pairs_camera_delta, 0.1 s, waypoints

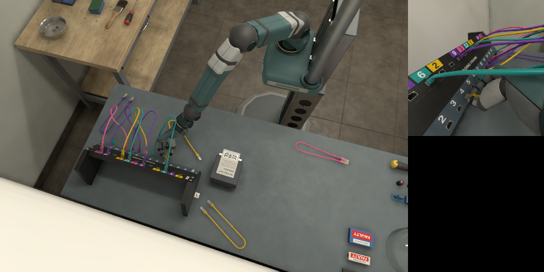R -167 88 1247, -2 94 34, -97 -10 20, 1, tips 15 36 123, 16 59 125, 7 45 63. Base. Camera 2090, -5 -38 -93

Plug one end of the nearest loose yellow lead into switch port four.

position x=+1 y=+2 z=+0 rotation rx=+0.4 ry=+0.1 rz=-0.3 grip=-1 thumb thumb_x=+1 thumb_y=+13 thumb_z=-5 index index_x=+2 index_y=-13 index_z=-4 middle middle_x=+0 middle_y=+0 middle_z=+1 | base forward=+1 left=+0 turn_left=+0.0
